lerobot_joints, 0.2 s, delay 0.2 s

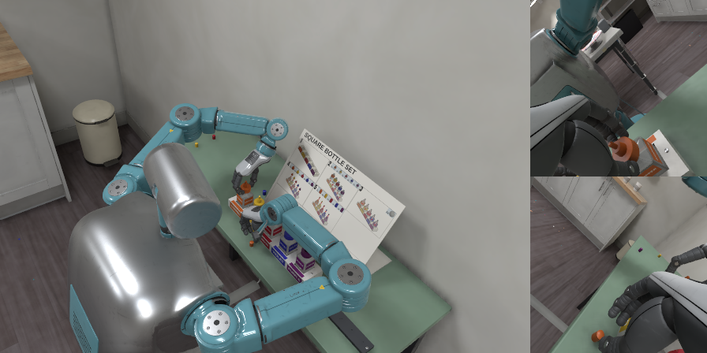R joints 111 21 -93 111 96 -50 0, 406 63 53, 0 0 -100, 0 100 0, 25, tips 15 27 124, 24 67 125, 6 66 125. L joints 121 31 -103 77 134 -113 -126, 479 205 106, 0 0 -100, 100 6 0, 29, tips 16 -25 124, 24 -69 125, 6 -69 125. Torso joints 196. Base. Camera -148 -657 1092, 47 58 -66, 81 -59 6
{"right_j1.pos": 110.8, "right_j2.pos": 20.7, "right_j3.pos": -93.1, "right_j4.pos": 111.2, "right_j5.pos": 95.9, "right_j6.pos": -49.9, "right_j7.pos": 0.4, "right_grip.pos": 26, "right_thumb_x.pos": 15.3, "right_thumb_y.pos": 26.9, "right_thumb_z.pos": 124.3, "right_index_x.pos": 23.6, "right_index_y.pos": 67.0, "right_index_z.pos": 125.2, "right_middle_x.pos": 6.4, "right_middle_y.pos": 66.5, "right_middle_z.pos": 125.0, "left_j1.pos": 120.7, "left_j2.pos": 31.1, "left_j3.pos": -103.5, "left_j4.pos": 77.2, "left_j5.pos": 134.5, "left_j6.pos": -112.8, "left_j7.pos": -126.3, "left_grip.pos": 30, "left_thumb_x.pos": 15.8, "left_thumb_y.pos": -25.1, "left_thumb_z.pos": 124.3, "left_index_x.pos": 24.2, "left_index_y.pos": -69.4, "left_index_z.pos": 125.2, "left_middle_x.pos": 5.9, "left_middle_y.pos": -68.7, "left_middle_z.pos": 124.9, "t1.pos": 196.0, "forward.pos": 0.0, "left.pos": 0.0, "turn_left.pos": 0.0}

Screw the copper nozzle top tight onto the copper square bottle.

{"right_j1.pos": 110.7, "right_j2.pos": 20.7, "right_j3.pos": -93.2, "right_j4.pos": 111.2, "right_j5.pos": 95.9, "right_j6.pos": -49.8, "right_j7.pos": 0.3, "right_grip.pos": 26, "right_thumb_x.pos": 15.3, "right_thumb_y.pos": 26.5, "right_thumb_z.pos": 124.6, "right_index_x.pos": 23.6, "right_index_y.pos": 67.2, "right_index_z.pos": 125.3, "right_middle_x.pos": 6.4, "right_middle_y.pos": 66.6, "right_middle_z.pos": 125.1, "left_j1.pos": 122.0, "left_j2.pos": 42.9, "left_j3.pos": -103.9, "left_j4.pos": 84.9, "left_j5.pos": 140.0, "left_j6.pos": -93.4, "left_j7.pos": -94.1, "left_grip.pos": 47, "left_thumb_x.pos": 15.7, "left_thumb_y.pos": -16.9, "left_thumb_z.pos": 124.3, "left_index_x.pos": 23.7, "left_index_y.pos": -77.6, "left_index_z.pos": 125.1, "left_middle_x.pos": 5.9, "left_middle_y.pos": -76.0, "left_middle_z.pos": 124.9, "t1.pos": 196.4, "forward.pos": 0.0, "left.pos": 0.0, "turn_left.pos": 0.0}
